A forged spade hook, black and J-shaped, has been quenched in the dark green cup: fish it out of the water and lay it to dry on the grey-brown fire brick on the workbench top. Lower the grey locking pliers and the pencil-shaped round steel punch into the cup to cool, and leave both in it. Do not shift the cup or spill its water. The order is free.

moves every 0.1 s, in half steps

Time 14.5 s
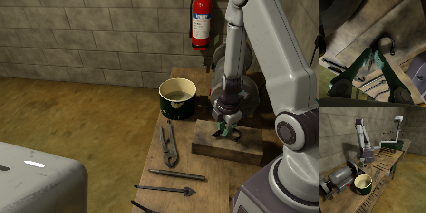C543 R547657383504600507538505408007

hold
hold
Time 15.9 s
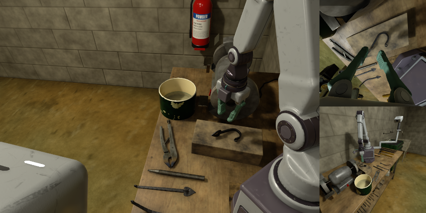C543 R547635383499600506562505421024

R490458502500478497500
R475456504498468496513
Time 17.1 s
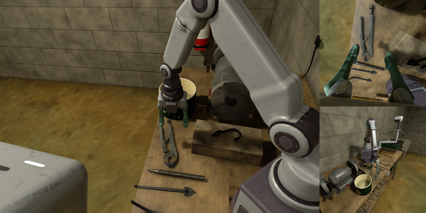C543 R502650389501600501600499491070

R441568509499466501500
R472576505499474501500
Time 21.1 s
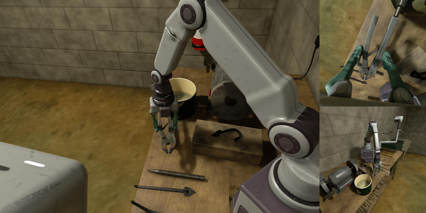C543 R497653389500600500600500508049

R500462500
R502438504501502499500
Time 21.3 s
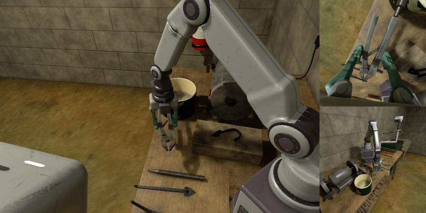C543 R497648389500600500600500508049

R504422511504508498500
R509416526510516498500
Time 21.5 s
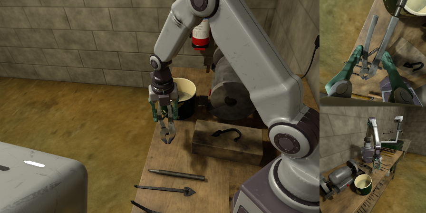C543 R498640391501600503600499504049

R514422542515524498500
R517444550520528496500
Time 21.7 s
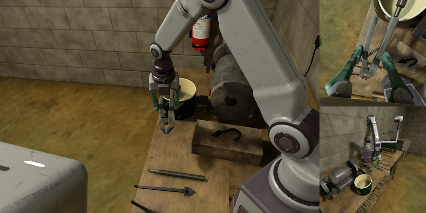C543 R499632396502600509600498494049

R517468553521530494500
R517480553519530493500
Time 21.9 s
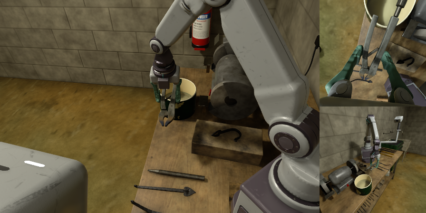C543 R501630400505599515599497486049

R517480553518530495500
R517480553521532494500
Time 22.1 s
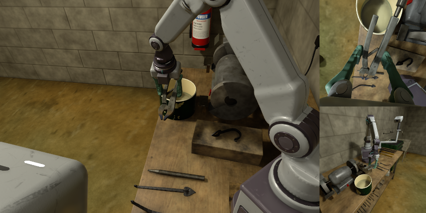C543 R503627408510597522596497472049

R519480551519532493500
R519480551519530490500
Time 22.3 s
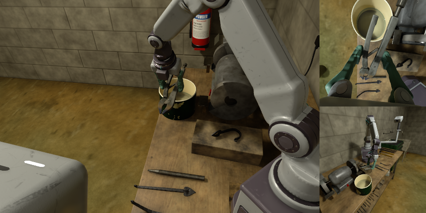C543 R505625413516595527592496460049

R519480551519530490500
R517482550518530489500
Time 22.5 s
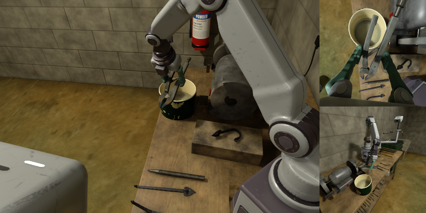C543 R507624419523592532586496450049

R520480550516532488500
R520480550515530486500
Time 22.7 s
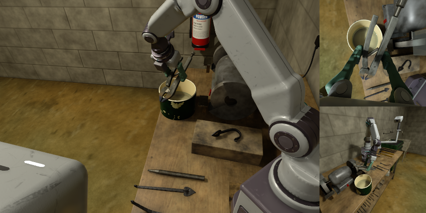C543 R510622424531589534579495439049

R519480548515530486500
R519480548516530485500
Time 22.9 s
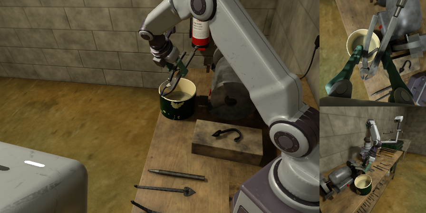C543 R512620429540585534572495430049

R519482548516530485500
R517494544513528488500
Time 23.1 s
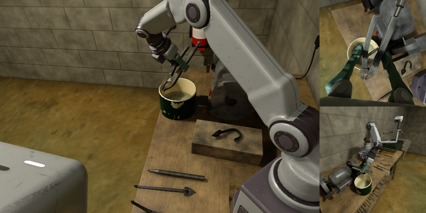C543 R514618435548581534563495423049

R514508539512522489500
R509522524508514494500
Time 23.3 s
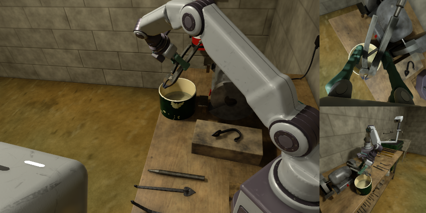C543 R515620438553578533557496418049

R503530508
R501520501
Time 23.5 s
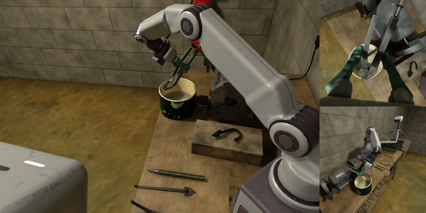C543 R515624439554577533556497417049

R500506500500500500500
hold
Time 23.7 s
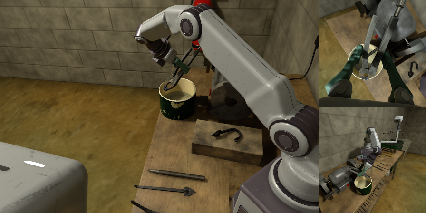C543 R516624439554577533556497417049

hold
R499514501
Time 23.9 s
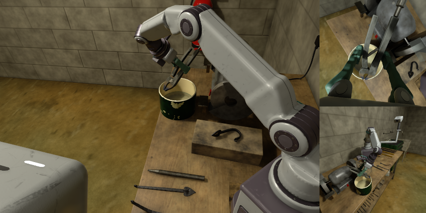C543 R515624439554577533556497417049

R501532501
R503556503
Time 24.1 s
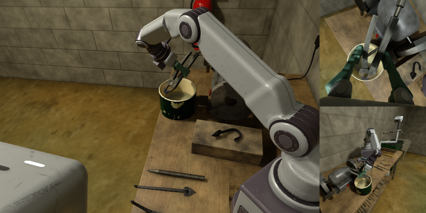C543 R516629439554577533556497417049

R501572501
R500582500
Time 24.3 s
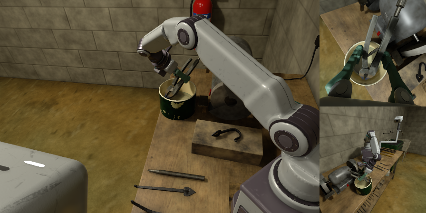C543 R516635439554577533556497417049

R499582499
R500568500
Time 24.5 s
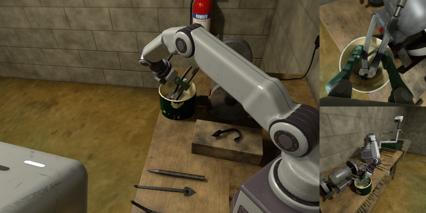C543 R516646439554577533556497417049

R500554500
R499538499
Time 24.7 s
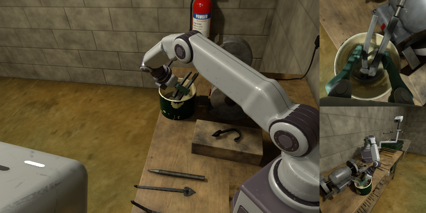C543 R516652439554577533556497417049

R499526499
R499512499
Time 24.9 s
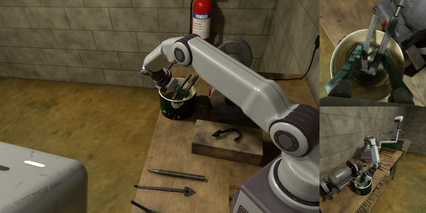C543 R516654439554577533556497417049

R500504500
hold
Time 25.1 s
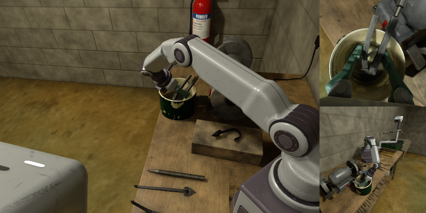C543 R516655439554577533556497417049

hold
R500500500500500500510
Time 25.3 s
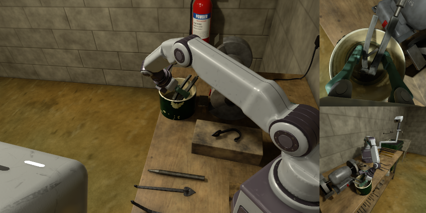C543 R516655439554577533556497417049

hold
hold
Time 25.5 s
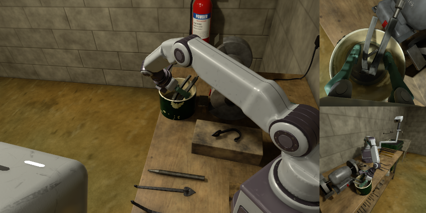C543 R516654439554577533556497417059

R500500500
hold
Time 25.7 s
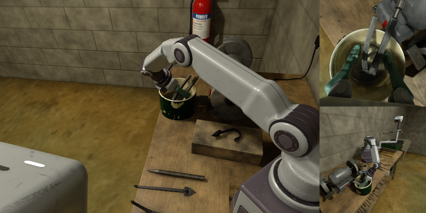C543 R516654439554577533556497417059

hold
R496484496499504501500
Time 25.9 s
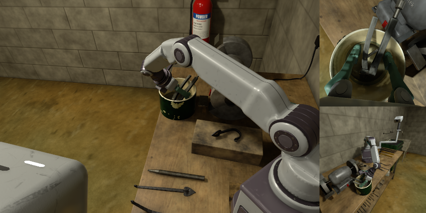C543 R516654439554577533555497417059

R490466491498508506500
R482444478495514512500
